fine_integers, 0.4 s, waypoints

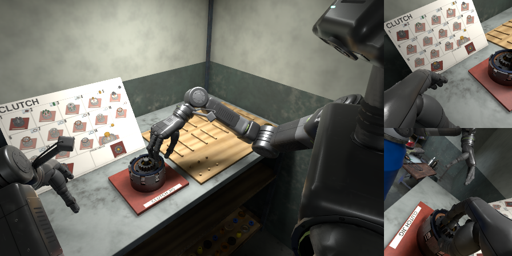R 517 -123 859, 10 28 -96, 31 90 29, 26, tips 15 26 124, 23 67 126, 6 68 125, -10 40 66, -22 39 60. L 593 148 901, -17 -30 -94, -87 49 0, 96, tips 15 12 123, 21 -106 124, 4 -106 125, -13 -107 122, -28 -104 102. Base. Camera 132 371 1349, 41 -74 -52, -87 -50 2
51700,-12259,85946,5066,30130,4502,2600,1501,2632,12403,2316,6712,12563,609,6753,12501,-1009,3984,6588,-2154,3910,5957,59282,14755,90086,14325,-24385,2475,9600,1505,1198,12309,2111,-10565,12424,398,-10619,12530,-1255,-10691,12154,-2815,-10436,10223,0,0,0

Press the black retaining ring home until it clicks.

51809,-12192,85542,5009,29754,6002,2605,1469,2634,12405,2299,6723,12491,607,6759,12498,-1016,4009,6525,-2131,3910,5966,59275,14728,90100,14327,-24389,2467,9600,1503,1196,12310,2112,-10564,12424,398,-10618,12530,-1257,-10691,12154,-2817,-10435,10223,-6,-1,0
